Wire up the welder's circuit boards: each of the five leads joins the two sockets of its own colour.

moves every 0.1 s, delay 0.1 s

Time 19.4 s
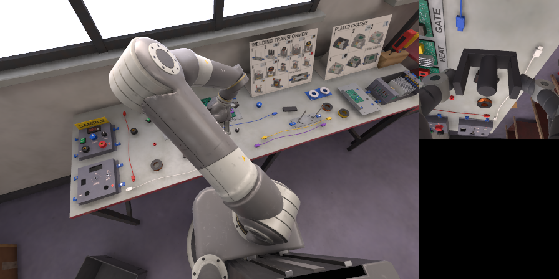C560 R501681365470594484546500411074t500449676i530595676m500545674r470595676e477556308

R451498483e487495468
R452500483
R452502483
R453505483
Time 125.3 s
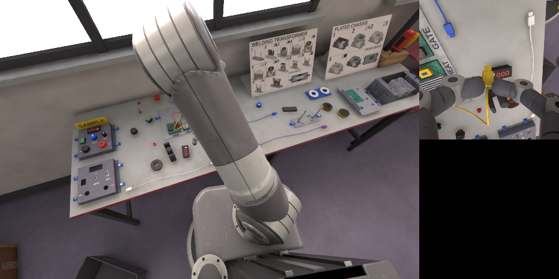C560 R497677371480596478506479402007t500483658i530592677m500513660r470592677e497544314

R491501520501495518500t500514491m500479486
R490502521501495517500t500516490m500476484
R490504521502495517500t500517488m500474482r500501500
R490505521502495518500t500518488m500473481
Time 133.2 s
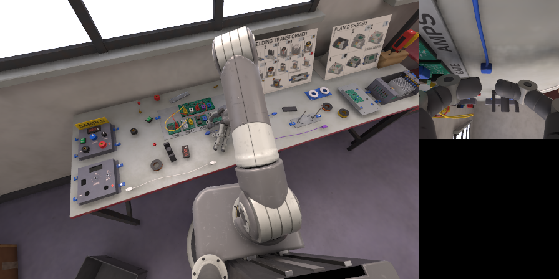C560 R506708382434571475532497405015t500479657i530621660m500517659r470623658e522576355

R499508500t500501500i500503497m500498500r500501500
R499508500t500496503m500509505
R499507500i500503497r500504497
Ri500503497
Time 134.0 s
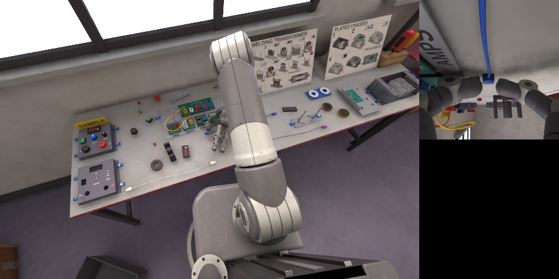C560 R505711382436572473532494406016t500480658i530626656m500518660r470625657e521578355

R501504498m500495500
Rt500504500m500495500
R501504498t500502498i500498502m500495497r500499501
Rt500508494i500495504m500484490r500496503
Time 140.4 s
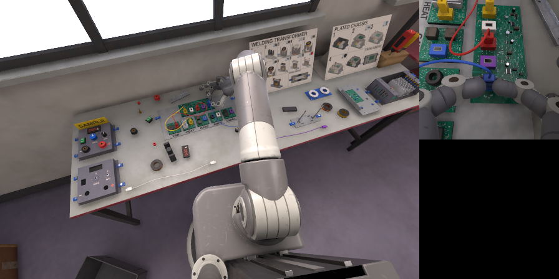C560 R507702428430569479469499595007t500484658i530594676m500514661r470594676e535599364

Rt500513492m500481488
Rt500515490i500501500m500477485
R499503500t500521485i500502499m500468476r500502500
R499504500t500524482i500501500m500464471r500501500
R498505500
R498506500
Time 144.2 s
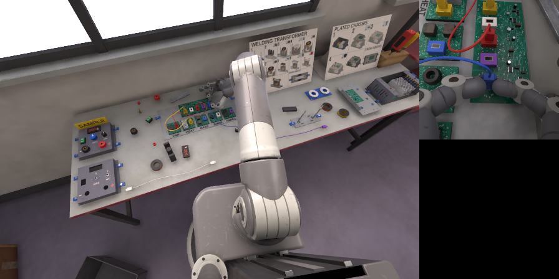C560 R507704428430569479469499595008t500484659i530595676m500514661r470594676e536600364

R499500500t500496500m500505500
R500498500t500491500i500509496m500508500r500506497
R502495500i500519490r500521488
R504491501t500496500i500520488r500521488
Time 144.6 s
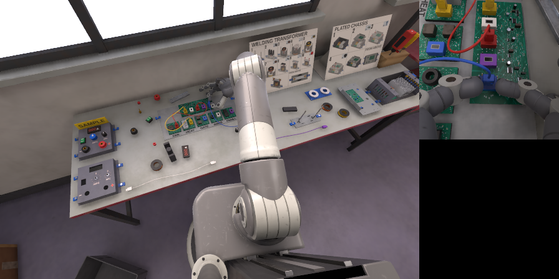C560 R507704428430569479469499595020t500478658i530600674m500520660r470598675e536600364

R510486503i500516489r500519487
R517482504i500512491r500512491
R526475504i500509493r500508494
R531469503500499500500r500505496
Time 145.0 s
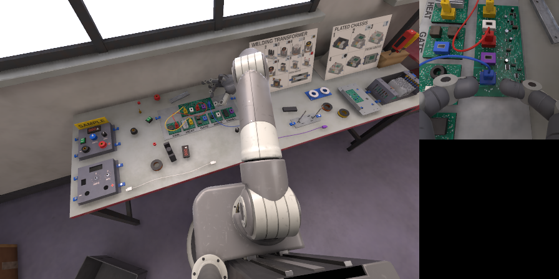C560 R513697429431569479469499595025t500475658i530621660m500523661r470621660e540596363

R528471501503496499500
R521478498507493497500i500501499
R516483497509489496500t500500499i500501499
R514485496511485495500r500502498
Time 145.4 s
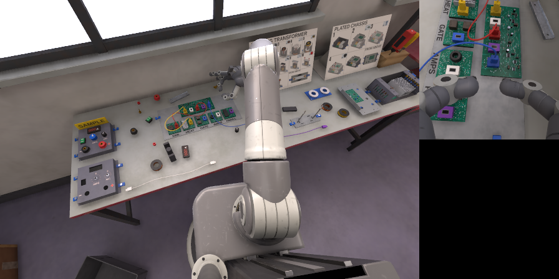C560 R524686429434572479462493592025t500475658i530624658m500523661r470623659e542588361

R514487496513482494500
R513486495514480493500
R513487493514478492500r500503497e477481491
R513488492514477492500
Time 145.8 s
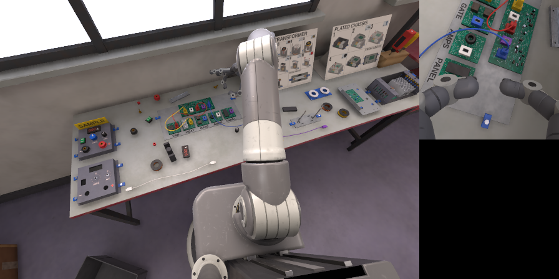C560 R531680427448582478437480575025t500475658i530625657m500523661r470623659e535580358

R512489491513476492500
R512490491512475491500
R512491491511474491500
R512492490509474491500
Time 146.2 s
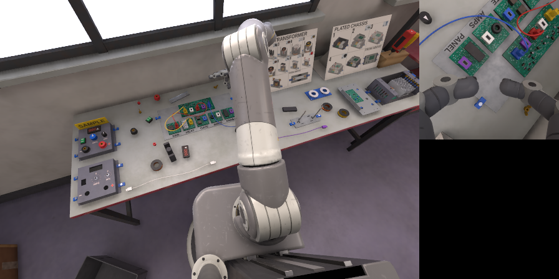C560 R537675423467592479412477541025t500475658i530625657m500523661r470623659e525572353

R512494489508474491500
R511495489507474491500
R510495489506473491500
R510496489505473491500
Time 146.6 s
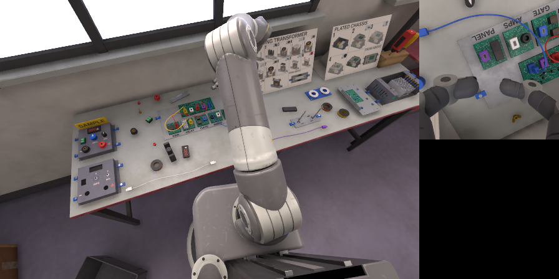C560 R543672419487597482401487500025t500475658i530625657m500523661r470622659e515566347

R511498489504473491500
R511499488502473490500
R510499488501473490500
R510500488500473490500
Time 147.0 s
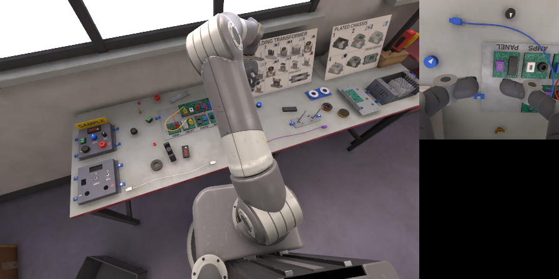C560 R548672414507599486409501458025t500475658i530625657m500523661r470622659e506562340

R511502488499473489500
R510503488498473489500
R510504488496474489500
R511506488495475489500
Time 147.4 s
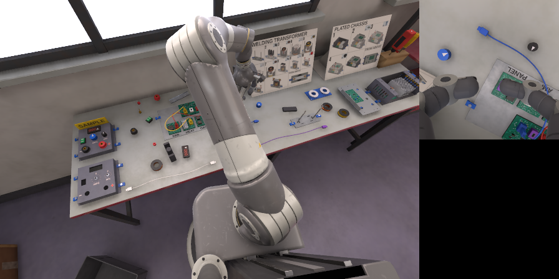C560 R553672408528596491435512425025t500475658i530625657m500523661r470622659e497561334

R511508489494475488500e474510489
R511510489493475488500e467518489
R511512489492475488500e461528490
R511514491492476487500e462532490
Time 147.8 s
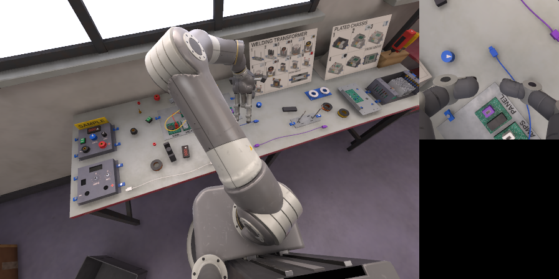C560 R559676404546589497472511405025t500475658i530625657m500523661r470622659e484568329

R510517493491477487500e466535491
R509518494490479487500e468540492
R508518495491481488500e472540493
R507519496491484490500e479535495
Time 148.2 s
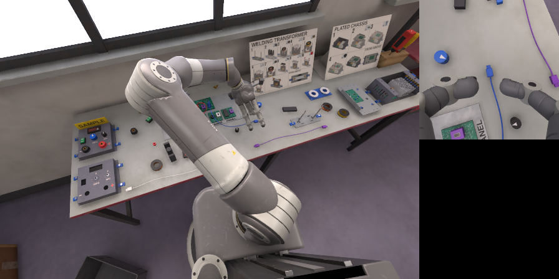C560 R564683401562578504507499400025t500475658i530625657m500523661r470622659e470584326

R506520497492487491500e484533497
R506522498494490493500e487533498
R505526499497495496500
R505528500
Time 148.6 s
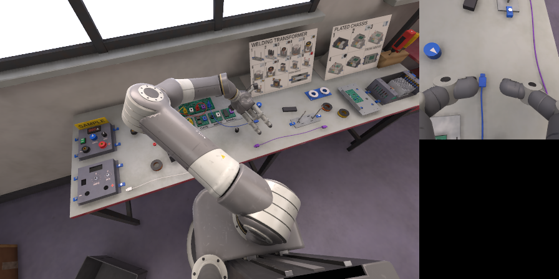C560 R567692400570571508524486404025t500475658i530625657m500523661r470622659e465598326

R504524500
R501517500
R500509500
hold
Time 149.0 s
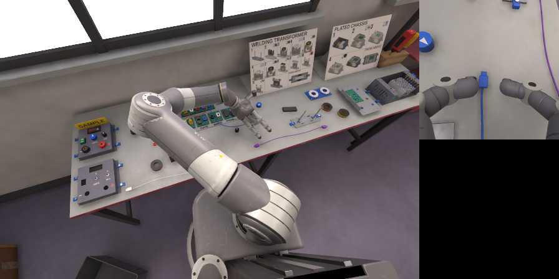C560 R568701400571570508524486404025t500475658i530625657m500523661r470622659e466604328

hold
R500499499
R500501499t500503500m500496499r500502498
R502507501t500504498i500498502m500492496r500501499
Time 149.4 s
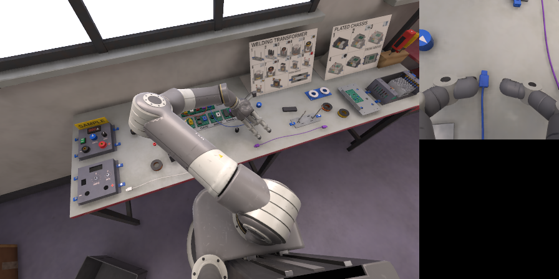C560 R568702400571570508524486404025t500475658i530625657m500523661r470622659e466604328

R504514501t500503501i500500499m500497500r500502498
R504517501500501500500t500505498i500498502m500491496r500501499
R503517501t500500501i500500499m500502502r500503497
R502513501i500504497r500505496
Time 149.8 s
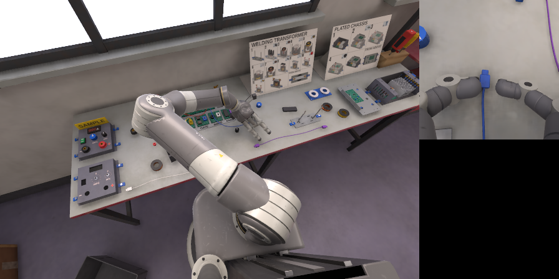C560 R569708400571570507523486404012t500480657i530622660m500515658r470621661e467609330

R501509500
Ri500503497r500503497
R500501500
hold
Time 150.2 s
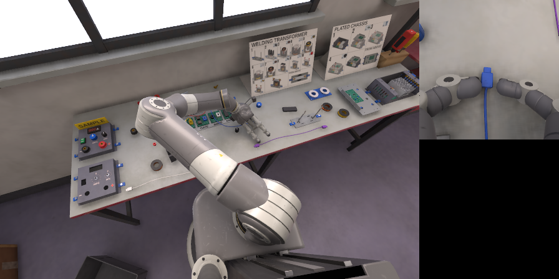C560 R570711400571570507523486404018t500479658i530625657m500519660r470624657e467611331

hold
Rt500505500m500495500
R500500500
Rt500505500m500495500
Rt500504500m500495500
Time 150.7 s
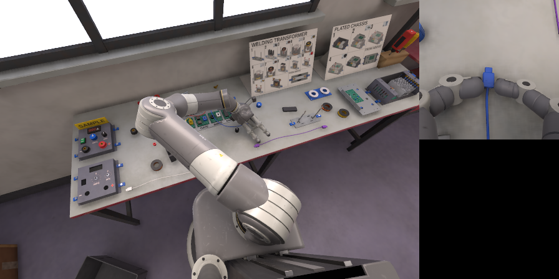C560 R570711400571570507523486404009t500483658i530625657m500515660r470624657e467610331

Rt500500501m500498500
R500501500t500503497i500497503m500491495r500497502
Rt500509493i500493506m500482488r500493506
Rt500515490i500493506m500475482r500492506
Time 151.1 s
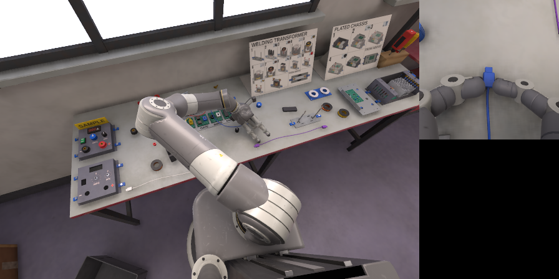C560 R570711400571570507523486404008t500483658i530622659m500514660r470621659e467611331

Rt500516489i500492506m500473481r500492506
Rt500517489i500492506m500472481r500492506
Rt500518489i500492506r500492505
Ri500492505r500492505
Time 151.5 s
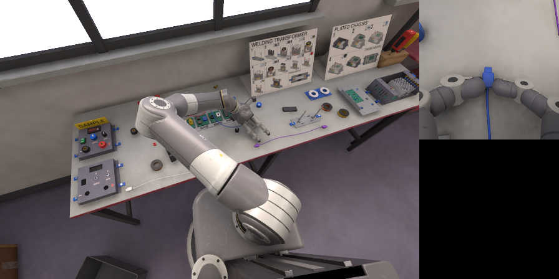C560 R570711400571570507523486404008t500483658i530612667m500514660r470615665e467610331

Ri500492505r500492505
Ri500492505r500492505
Ri500492505r500492505
hold
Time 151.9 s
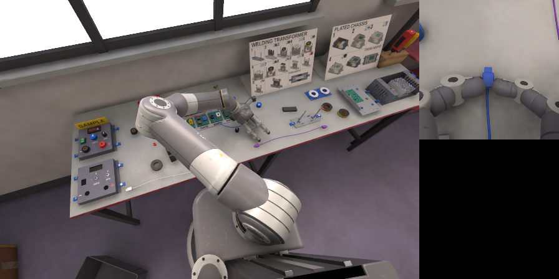C560 R570711400571570506523485404007t500483658i530603673m500514660r470612666e467610331

hold
R499492501i500499500r500492505
R498481501501500501500
R495469501500500506500t500517489i500499500m500474483r500492504
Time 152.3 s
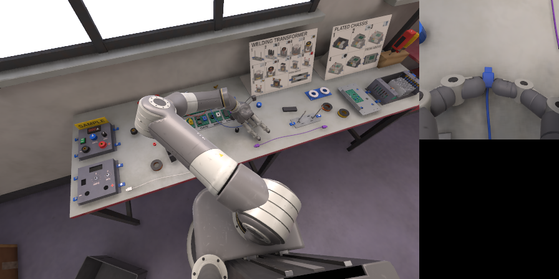C560 R569707400570571506523485404007t500483658i530599675m500513660r470605670e467607330

R492463501498501511500t500513491i500495502m500479487r500492504
R489464501496501515500t500512492m500481488r500493504
R485469502496501517500t500514491m500478486
R482474501496501518500t500515490m500476485r500495503e536444504
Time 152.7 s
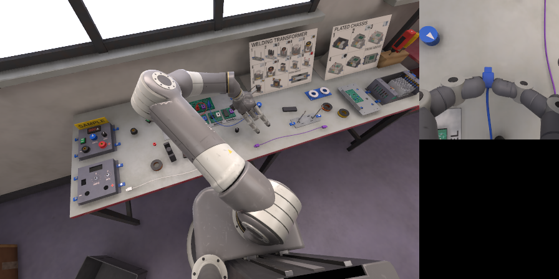C560 R563692401554584502525486404007t500483658i530595676m500513660r470597675e476582331

R481478501495501518500t500517488m500474482
R480482501495501519500t500518488m500472481r500498501
R479485502495500519500
R478488502495500518500
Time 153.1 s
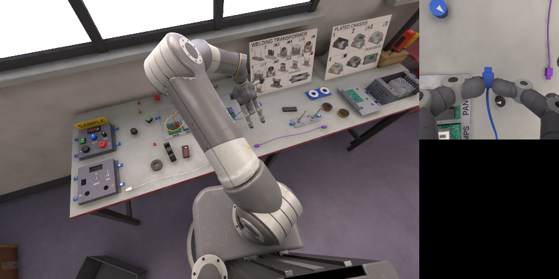C560 R554684401529596496529487405007t500483658i530594677m500513661r470594676e492564333

R478491502495501518500
R477493502495501519500
R477495502495501519500
R477496501496501519500
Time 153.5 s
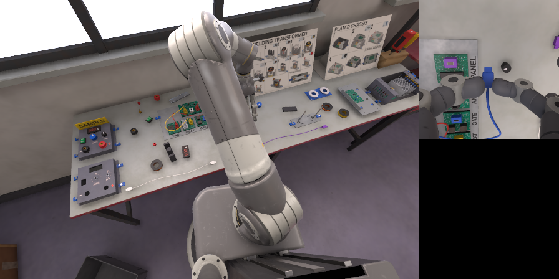C560 R543681402502599489531489406007t500483658i530594677m500513661r470594676e505557336

R477498501496500519500
R477499502495500519500
R476500502495501519500
R475502502495501519500
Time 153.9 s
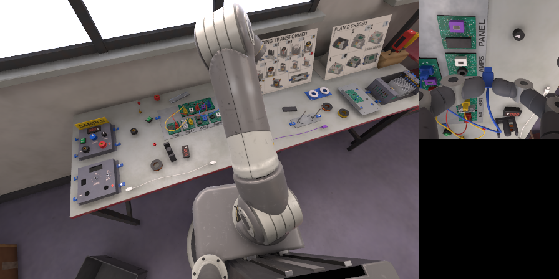C560 R532680402475595482533491406007t500483658i530594677m500513661r470594676e517557340

R474502501495500519500
R474504502495500519500
R472506502496501519500
R470509502496501519500
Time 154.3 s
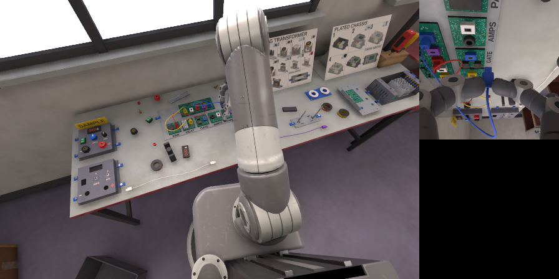C560 R520680403450584477535494406007t500483658i530594677m500513661r470594676e526561346

R468513502495501518500
R467520502496501515500
R468527502497501512500
R476530501498500507500
